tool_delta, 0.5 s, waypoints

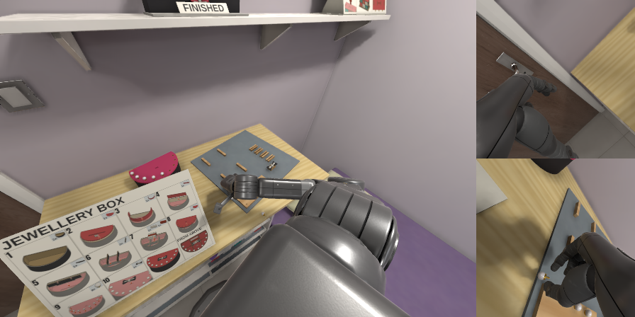R -13 585 379, 18 97 14, -64 0 77, 8, tips 15 30 124, 16 63 125, 6 43 74, -10 40 66, -22 39 59. L -736 348 83, 1 100 -1, 35 -1 -94, 96, tips 15 13 123, 23 -104 125, 6 -106 126, -10 -40 66, -21 -39 59. Base. Head -47 43. Camera 629, 1 70 72, 100 -2 0

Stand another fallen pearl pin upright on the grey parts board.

R510501519497495491501t500500500i499501500m500500500r500500500l500500500 L500500500t500500500i500498500m500500500l500500500 B500500500
